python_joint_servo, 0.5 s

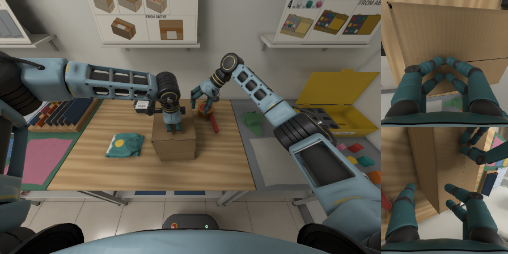R joints 69 17 -53 62 88 -86 -59, 580 -21 238, -5 59 -81, -7 80 59, 54, tips 18 -62 134, 19 8 130, -19 10 131, -19 -70 130. L joints 111 26 -114 104 -87 69 81, 479 69 210, 21 2 -98, 97 9 21, 4, tips 18 10 131, 19 -10 131, -19 -9 131, -19 10 131. Torso joints 766. Base. Head 0 52. Camera 128 0 640, 62 0 -78, 0 -100 0
right.servo_j([1.207, 0.299, -0.932, 1.074, 1.542, -1.498, -1.021])
right.gripper.move(0.054)
right.move_thumb(0.018, -0.062, 0.134)
right.move_index(0.019, 0.008, 0.130)
right.move_middle(-0.019, 0.010, 0.131)
right.move_ring(-0.019, -0.070, 0.130)
left.servo_j([1.933, 0.456, -1.995, 1.823, -1.526, 1.209, 1.417])
left.gripper.move(0.004)
left.move_thumb(0.018, 0.010, 0.131)
left.move_index(0.019, -0.010, 0.131)
left.move_middle(-0.019, -0.009, 0.131)
left.move_ring(-0.019, 0.010, 0.131)
torso.move(0.766)
base.move(0.000, 0.000, 0.000)
head.move(0.001, 0.900)

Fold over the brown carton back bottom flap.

right.servo_j([1.215, 0.421, -0.963, 1.120, 1.448, -1.546, -1.090])
right.gripper.move(0.053)
right.move_index(0.019, 0.008, 0.131)
left.servo_j([1.920, 0.455, -2.005, 1.814, -1.538, 1.197, 1.413])
left.gripper.move(0.007)
left.move_index(0.019, -0.014, 0.132)
left.move_middle(-0.019, -0.013, 0.132)
left.move_ring(-0.019, 0.010, 0.132)
